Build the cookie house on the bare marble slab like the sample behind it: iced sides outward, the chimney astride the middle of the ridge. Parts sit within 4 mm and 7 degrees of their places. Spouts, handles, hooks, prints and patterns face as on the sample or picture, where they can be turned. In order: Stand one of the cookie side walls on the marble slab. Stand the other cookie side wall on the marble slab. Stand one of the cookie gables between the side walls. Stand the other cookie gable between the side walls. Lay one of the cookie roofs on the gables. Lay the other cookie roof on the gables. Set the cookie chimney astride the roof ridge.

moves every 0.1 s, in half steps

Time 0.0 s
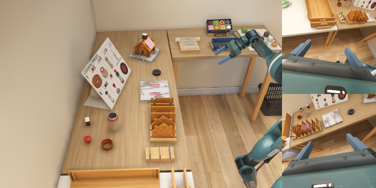C541 R607704562421561500509512599110e702722574 L627693355431565532540498592110e714715332

hold
B503500497
B512501491
B524502482
B536502472
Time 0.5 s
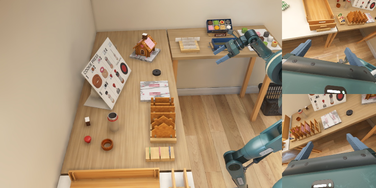C541 R604704564421561503513512598110e701722573 L617693356432565534543498590110e705715330

B545502464
B553502459
B559502454
B563502451
B563502450
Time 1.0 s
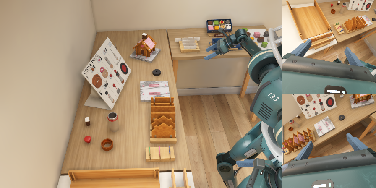C541 R592704575423561517530512595110e690722567 L569693368439565546558498581110e655715327

B562502451
B559501453
B554501457
B547502463
B537502470
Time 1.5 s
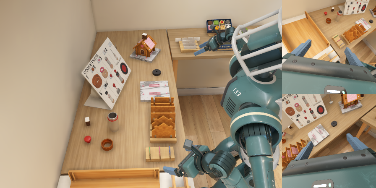C541 R583704588427562529545512588110e677722564 L526693388448565555571498570110e602715333

B528501478
B516501487
hold
hold
hold
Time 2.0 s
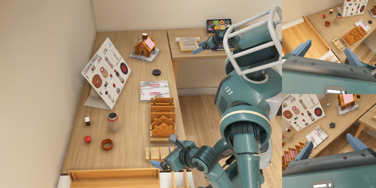C541 R583704590428561532548512587110e674722563 L519693392449565557573498568110e588715336

hold
hold
hold
hold
R487514494498490499470
R470530484495476498500
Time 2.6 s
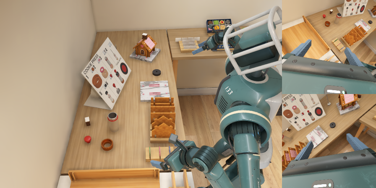C541 R581705590427562529546512588107e674722563 L518693392449565557573498568110e588715336

R445544467495458498500
R425554452496444498500
R418550438499438502500
R418542429502434505500
R418530422506434507500
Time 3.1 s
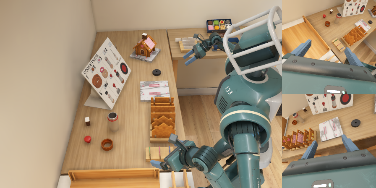C541 R561718576423562488496514599080e668720570 L518693392449565557573498568110e588715336

R421522417509436510470
R427516413510436513500
R437510415511438514500e436432561
R457502439509456510500
R475500463506474507500
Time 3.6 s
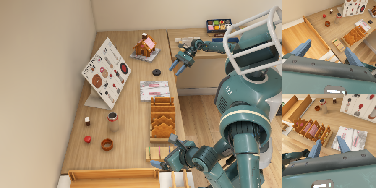C541 R543722554433558453444502583050e653705586 L518693392449565557573498568110e588715336

R484498471504482506500e480458520
R486498472504482506500e476444520
R485500474505482504500e478436521
R488502484505484504500e474490508
R486500478506482507500e468564494
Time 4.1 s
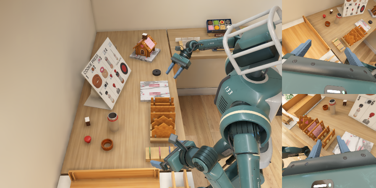C541 R539722547439557445430496572050e646694590 L518693392449565557573498568110e588715336

R477498457507472510500e440598487
R471498441510462511500e420590484
R469496436513456515500e410568482
R471496428517450516500e400552478
R474498421520444520470
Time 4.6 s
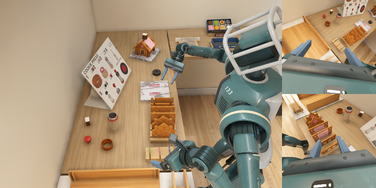C541 R531722531457558431410480539050e624716586 L518693392449565557573498568110e588715336

R478498422522442520500
R481500424522442520500
R487502431522444519500
R490506439524444519500
R493508447525444518500
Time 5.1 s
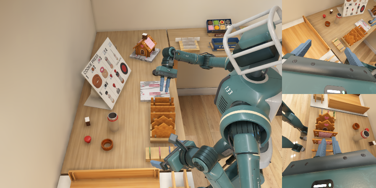C541 R526723510485568428411460481020e596719576 L518693392449565557573498568110e588715336

R497512453526444516500
R497514462526444516500
R497516472527444514500
R497518488530444511500e445458476
R496520498533444510500e450434489
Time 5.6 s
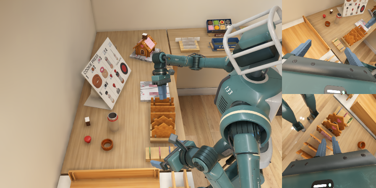C541 R526727501510585448442462428020e578712567 L518693392449565557573498568110e588715336

R495518515534446508500e458420497
R492514534535448505500e465416495
R487508553537448501500e470410493
R485510563535452500500e477418492
R489532559529466500500e492446499
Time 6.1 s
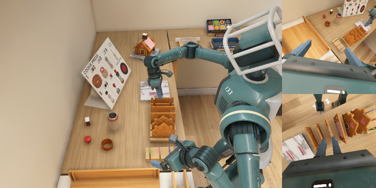C541 R523731511523597488488490401020e568689565 L518693392449565557573498568110e588715336

R496550544521480498500e496472498
R501546522e498494499
R503530503502498501500
R503516499
R500504500
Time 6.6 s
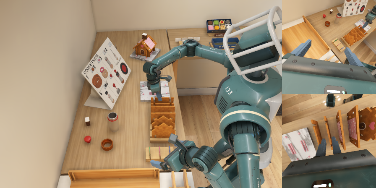C541 R523741517524597499498500400020e568686566 L518693392449565557573498568110e588715336

hold
hold
R511522500499500502500
R522546501498500504500
R517556501
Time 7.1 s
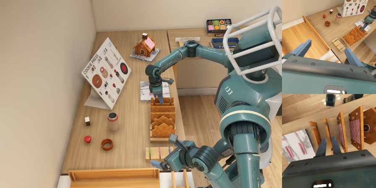C541 R526747517523597499498499400020e570689567 L518693392449565557573498568110e588715336

R509558500
R504548500
R502532501
R502516501
hold
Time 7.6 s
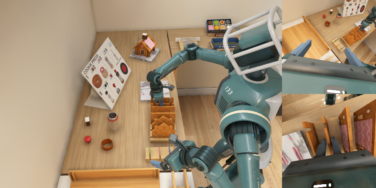C541 R527756517523597498498499400020e571694568 L518693392449565557573498568110e588715336

hold
R500500500500500500488
hold
hold
hold
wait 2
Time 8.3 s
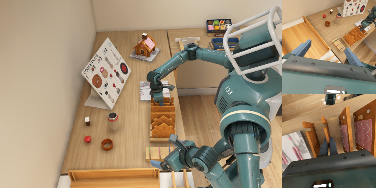C541 R527756517523597498498499400007e571694568 L518693392449565557573498568110e588715336

R500478500
R500456500502502501500
R499436502505516502500
R498426505507534505500
R494432515510550507500
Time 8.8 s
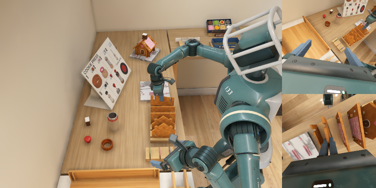C541 R526742518520598499479503402007e572688569 L518693392449565557573498568110e588715336

R494446519512560507500
R494460524511564509500
R494468528509564509500
R492474529508564508500
R491480531507564510500
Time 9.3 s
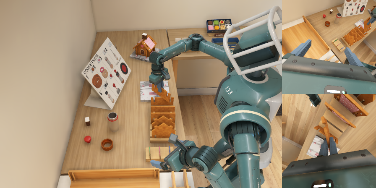C541 R524732526511599498427507432007e576682574 L518693392449565557573498568110e588715336

R492486534507562510500
R491490535507564510500e522488519
R489494535505564509500e521488516
R492496534503564508500
R492498534500564509500
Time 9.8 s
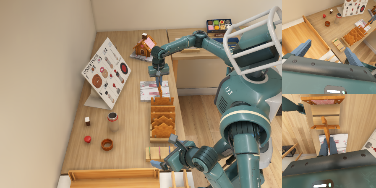C541 R521730535501600499401501488007e582680579 L518693392449565557573498568110e588715336

R489498535500566511500
R491500535500566509500
R492502534499564508500
R490506533496564509500
R490508533495564511500
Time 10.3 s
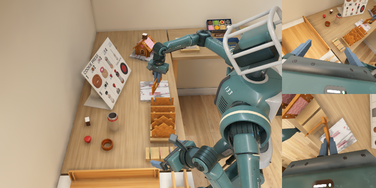C541 R519730545492600499413493548007e588681583 L518693392449565557573498568110e588715336

R491512535496564509500
R492518534494564508500
R491524531491564509500
R492528529489564510500
R492534527489564510500
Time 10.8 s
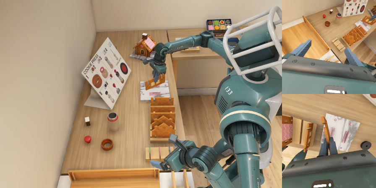C541 R516737554482598499458493591007e594685586 L518693392449565557573498568110e588715336

R493540525490562509500
R494542519490554509500e513510506
R496544514490546507500e515514505
R498538505494528504500e504518500
R499532502e504512500
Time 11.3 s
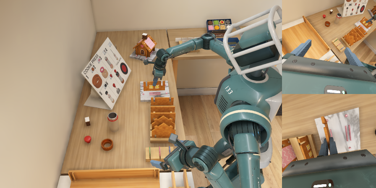C541 R515748558476597499497500600007e598689587 L518693392449565557573498568110e589714336

R500518500500502500500e500504500
hold
hold
hold
R504504502501498492500
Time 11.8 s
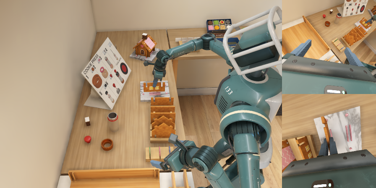C541 R515750558477597500498500600007e598690587 L518693392449565557573498568110e588715336

R508508501502498486500
R504510500500498489500
R502510501
R502514501
R500516500
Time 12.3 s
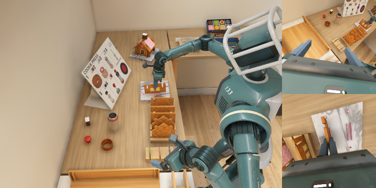C541 R516753558483599500497500600007e596690586 L518693392449565557573498568110e588715336

R498514499
R498510499
R500506500
R502504501
hold
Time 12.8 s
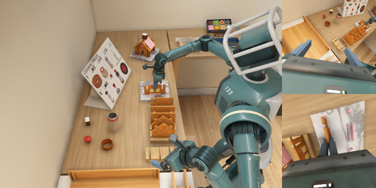C541 R516755558483599500497500600007e595691586 L518693392449565557573498568110e588715336

hold
hold
R500502500500502500513
hold
hold
hold
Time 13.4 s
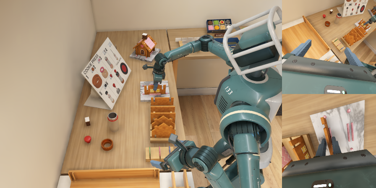C541 R516755558483599500497500600020e596691586 L518693392449565557573498568110e588715336

hold
hold
R500482500
R503460499
R507432494501500503500
R513418482500500509500
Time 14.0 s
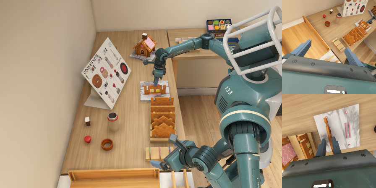C541 R517744557481598500497499600020e597688587 L518693392449565557573498568110e588715336

R522446451500502515500
R531480420499504522500
R536498409498506523500
R536504409498506523500
R524518425500504520500
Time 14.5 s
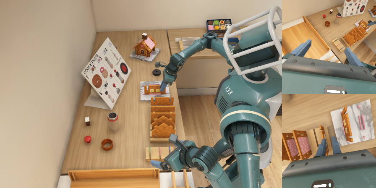C541 R526740535461592501502500600020e601688589 L518693392449565557573498568110e588715336

R513532447498502514500
R503534473
R499528493499500502500e496504498
R498516499e498500499
hold
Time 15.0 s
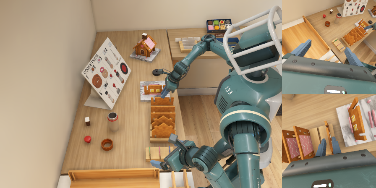C541 R526746530456590500502501600020e599692587 L518693392449565557573498568110e588715336

hold
hold
R500512500501498498500
R498526499502498496500
R496534498
R494536499
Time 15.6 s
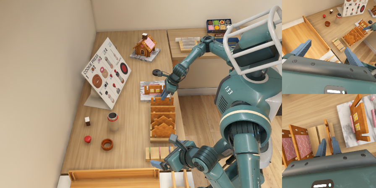C541 R526751529458591500501500600020e598694587 L518693392449565557573498568110e589715336

R496530500
R497518501
R500510500
R500504500
hold
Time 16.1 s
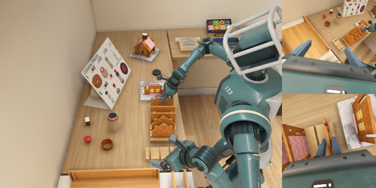C541 R525756529458591500501500600020e598696586 L518693392449565557573498568110e589715336

hold
R500498500500500500488
hold
R500500500
hold
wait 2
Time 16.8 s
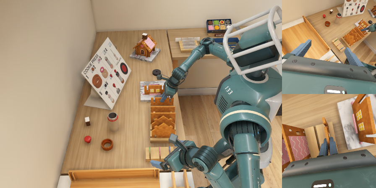C541 R525756529458591500501500600007e598696586 L518693392449565557573498568110e589715336

R500482500
R500458500
R499426508
R496406520e510456511
R491408544500498500500e524450515
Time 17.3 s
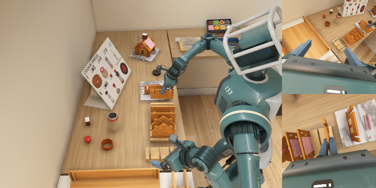C541 R525738533458591500501500600007e599690588 L518693392449565557573498568110e588715336

R484424570
R479450591500498500500
R478476604500496500500
R477494610500496500500
R476510608
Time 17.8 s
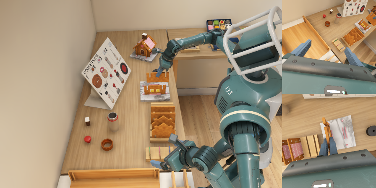C541 R519730560458591499499500600007e610684592 L518693392449565557573498568110e588715336

R478534600500498500500
R480556590
R486570566500498500500
R491570540
R496556518
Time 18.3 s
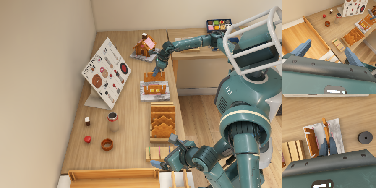C541 R515746579459591498497500600007e612689592 L518693392449565557573498568110e588715336

R498536504
R501516498
hold
hold
R500500500
R500502500
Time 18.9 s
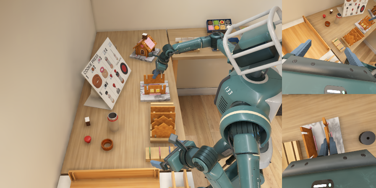C541 R515749579458591499497500600007e612690592 L518693392449565557573498568110e588715336

R500510500502500501500
R502518501
R502520501502500501500
R502518501e500498500
R500512500
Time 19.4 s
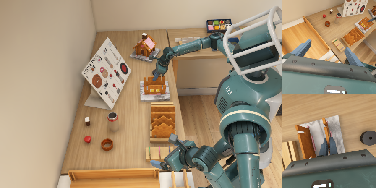C541 R515754579458591500497499600007e612691591 L518693392449565557573498568110e588715336

R498508499
R500506500
R500504500
hold
R500500500
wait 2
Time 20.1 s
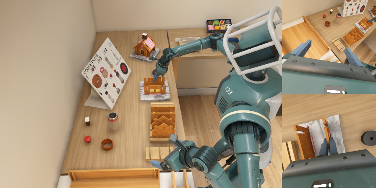C541 R515755579458591500497499600007e612691591 L518693392449565557573498568110e588715336

R500500500500500500513
hold
hold
hold
hold
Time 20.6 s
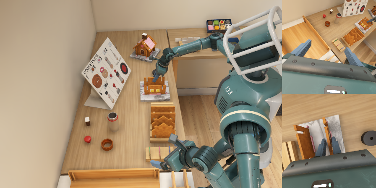C541 R515755579458591500497499600020e612691591 L518693392449565557573498568110e588715336

hold
hold
hold
hold
hold
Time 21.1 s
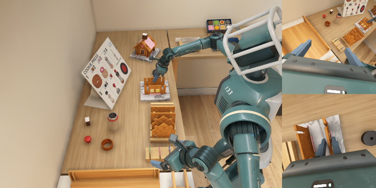C541 R515755579458591500497499600020e612691591 L518693392449565557573498568110e588715336

R504478500
R508454497
R512430477501502498500
R517418451500502496500
R518436416500500496500
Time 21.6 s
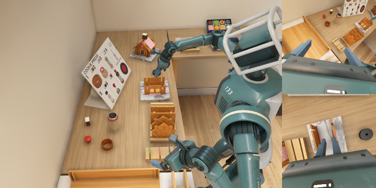C541 R518739571459591500498499600020e614687592 L518693392449565557573498568110e588715336

R514466388501500494500
R511482376499502493500e448490488
R510486373499502493500
R511486376500502491500
R510484373500502491500
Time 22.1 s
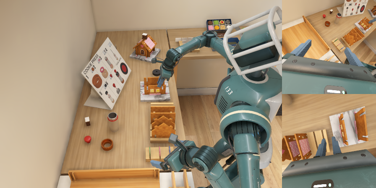C541 R522734537465594501499499600020e599685588 L518693392449565557573498568110e588715336

R510484373500502491500
R510484373500502491500
R512484374499502493500e408484435
R511484376499502493500
R509484375499500493500
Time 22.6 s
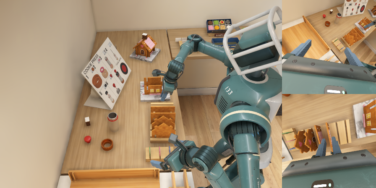C541 R525729501473596501501500600020e574682572 L518693392449565557573498568110e588715336

R509486377499500493500
R508500394
R504518417499502497500
R501528454
R498528486
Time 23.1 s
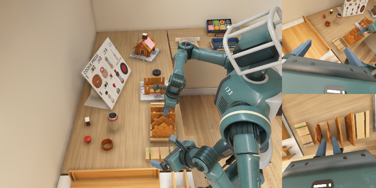C541 R526732479476597501502500600020e559683552 L518693392449565557573498568110e588715336

R498518499
hold
hold
hold
R497516501
R496530500500498500500
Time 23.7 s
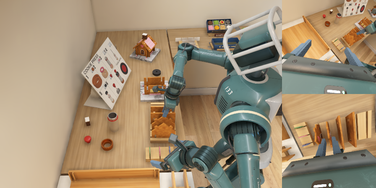C541 R526735479476597500502500600020e559685552 L518693392449565557573498568110e588715336

R494538499
R494540499
R496534500
R498522499
R500510500
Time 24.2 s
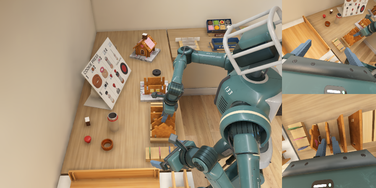C541 R525744479476597500501500600020e559690552 L518693392449565557573498568110e588715336

hold
hold
R500500500500500500488
hold
hold
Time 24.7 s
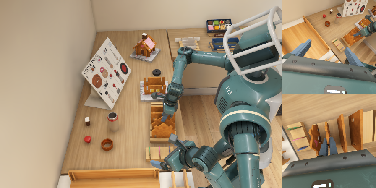C541 R525744479476597500501500600007e559690552 L518693392449565557573498568110e588715336

hold
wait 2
R500480500
R500456500
R500422500
R501398503501498498500
